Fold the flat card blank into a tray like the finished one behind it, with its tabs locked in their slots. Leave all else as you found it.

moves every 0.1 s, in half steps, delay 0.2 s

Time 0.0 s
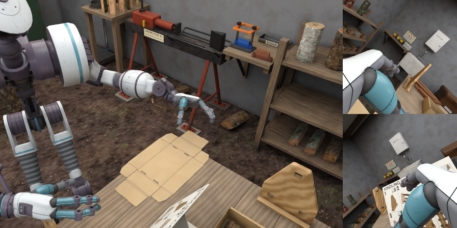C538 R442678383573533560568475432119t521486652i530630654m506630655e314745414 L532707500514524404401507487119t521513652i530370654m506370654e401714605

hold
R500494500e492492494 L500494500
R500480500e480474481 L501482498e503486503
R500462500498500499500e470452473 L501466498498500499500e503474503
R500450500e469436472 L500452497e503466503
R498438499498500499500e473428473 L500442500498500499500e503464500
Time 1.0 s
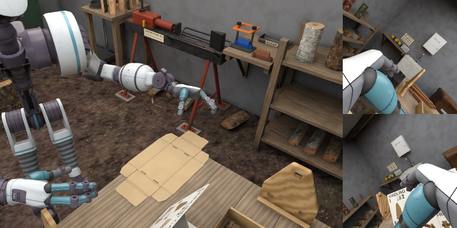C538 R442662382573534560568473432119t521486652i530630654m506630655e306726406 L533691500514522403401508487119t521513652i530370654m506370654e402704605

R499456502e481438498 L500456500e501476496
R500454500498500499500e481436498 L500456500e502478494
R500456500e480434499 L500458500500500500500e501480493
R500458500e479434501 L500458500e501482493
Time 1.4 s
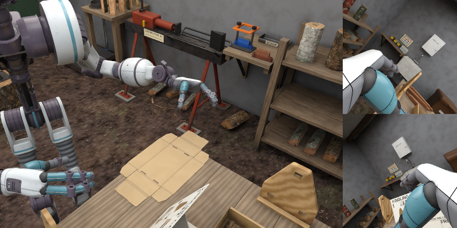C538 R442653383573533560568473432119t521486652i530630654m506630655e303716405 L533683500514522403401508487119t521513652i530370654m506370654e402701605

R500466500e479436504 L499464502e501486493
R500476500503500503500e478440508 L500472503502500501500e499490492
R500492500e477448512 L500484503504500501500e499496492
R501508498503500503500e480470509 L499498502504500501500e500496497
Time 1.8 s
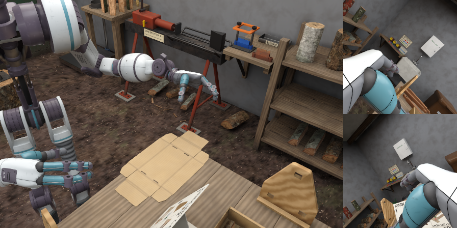C538 R442645383573533560568472432119t521486652i530630654m506630655e299703405 L532675500514521403401508487119t521513652i530370654m506370654e403697603

R501516498 L499506502e500496503
L499504502502500501500e502496504
L500494500e504500498
hold
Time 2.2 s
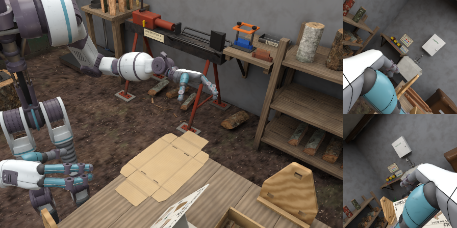C538 R442647383572533561569475432119t521486652i530630654m506630655e295697407 L532675500514524404401507487119t521513652i530370654m506370654e402696603

hold
B498502502
B496507506
L502498501 B493512511
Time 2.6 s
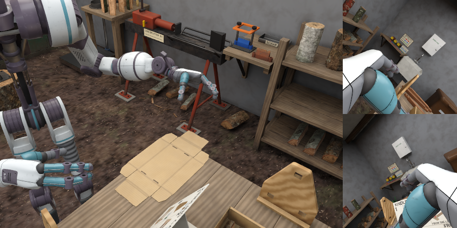C538 R442646383572533560569474432119t521486652i530630654m506630655e296696407 L532675500514524404401507487119t521513652i530370654m506370654e402696602

B490517515
B486522519
B483526523
B481529526
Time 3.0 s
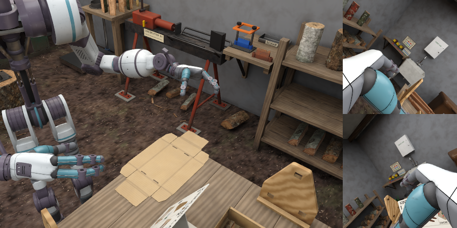C538 R451646393570533563571474435119t521486652i530630654m506630655e303696411 L536674514518524405402507483119t521513652i530370654m506370654e402696611

B479532529
B477535531
B476537533
B475538534
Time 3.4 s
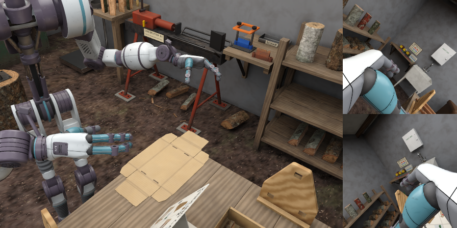C538 R466646414565533569576474441119t521486652i530630654m506630655e318696421 L542674542526524406403507475119t521513652i530370654m506370654e401696628

B475539535
B475539535
B475538534
B476537533
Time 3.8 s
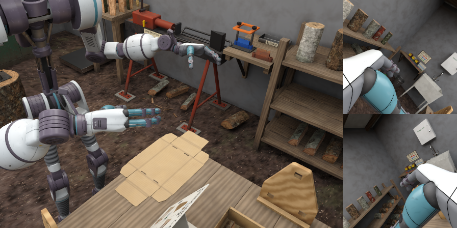C538 R482646439558533574581474448119t521486652i530630654m506630655e331696431 L546674573534524409406507467119t521513652i530370654m506370654e398696643

B477535531
B479532529
B481529526
R498500496 B484525523
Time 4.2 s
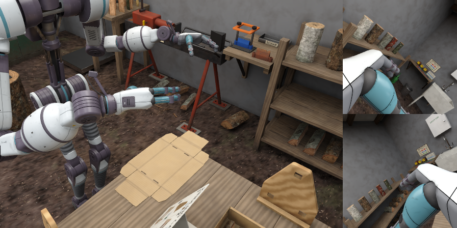C538 R497646471551533580586474456119t521486652i530630654m506630655e350696448 L547674610543523413410507458119t521513652i530370654m506370654e392696667

B486521519
B489517515
B492513511
B496507506
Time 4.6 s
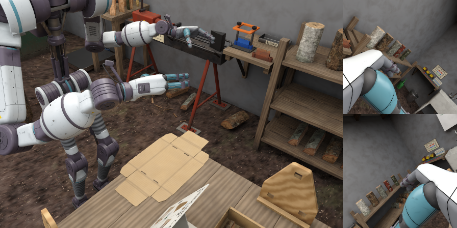C538 R503646487546534582588474461119t521486652i530630654m506630655e357696456 L546674629547523415412507453119t521513652i530370654m506370654e388696677

hold
hold
R496508492497502500500 L499500486504502498500
R494516495494502501500t500501501i500499501m500498500 L496502479505504497500t500499500i500501500m500502500
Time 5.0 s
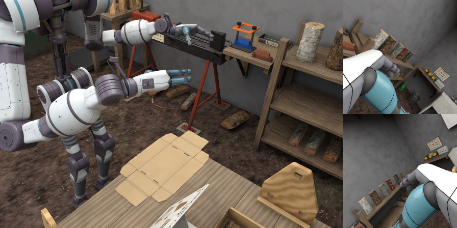C538 R505646491545533583589474462119t521486652i530630654m506630655e360696460 L545674634548523416413507452119t521513652i530370654m506370654e387696681

R490526497489504501500t500503501i500498501m500499500 L494504467508506494500t500497501i500502501m500501500
R486536491486506501500t500501500i500499500m500499500 L492504452510508490500t500499500i500501500m500501500
R481550482480510502500t500503501i500497501m500496500 L490506430516512487500t500497501i500503501m500504500
R476564475477512502500t500505501i500496501m500497500 L487510415520514485500t500493502i500505501m500502500
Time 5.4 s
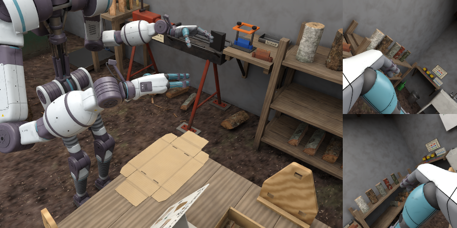C538 R503651490547539579588472461119t521489653i530627654m506629654e356697459 L544675627546526415411513456119t521512652i530372654m506371654e387696681

R471570472472514503500t500516504i500489503m500493501 L484512399524516483500t500483504i500511503m500505501
R466576469469514503500t500504500i500497500m500498500 L482516392525518482500t500496500i500503500m500502500
R464576468467514502500t500502499i500498499m500496500 L479516390526520480500i500502499m500505500
R464576465467514502500t500499498i500500498m500495499 L477522391526520480500t500504498i500501499m500505500
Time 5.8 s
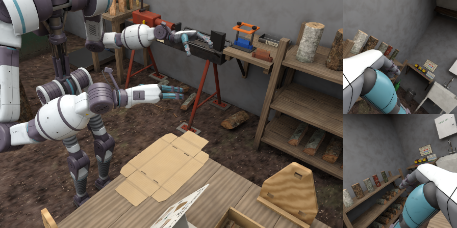C538 R498666483553554565585466459103t521498655i530620656m506623655e344697460 L541678608541535415410530469101t522500655i530381656m506375655e391698680

R462572464466516503500t500504499i500496499 L480522391526520480500t500500499i500502499m500508500
R460570460468516505500t500506499i500496500m500495500 L480522391526520480500t500495500i500505500
R459568459468516505500t500503499i500495500m500494500 L478524394527520483500t500492500i500507500
R457564457467516502500t500504499i500494500m500493500 L476526396527520483500t500495500m500505500
